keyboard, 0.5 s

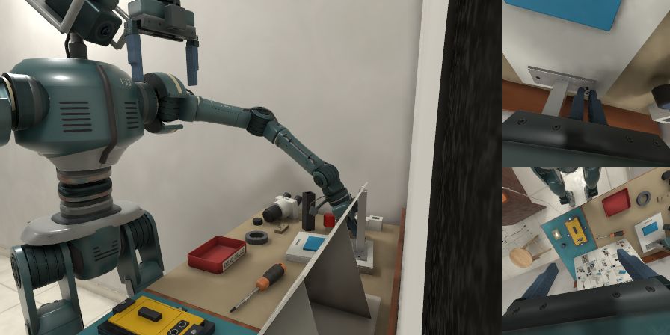R -154 -65 579, 0 100 0, 62 0 79, 110. L 317 373 840, 47 86 -19, 38 0 93, 10. Base. Camera 418, 0 18 98, 100 2 0

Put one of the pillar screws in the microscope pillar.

L> f1 z14
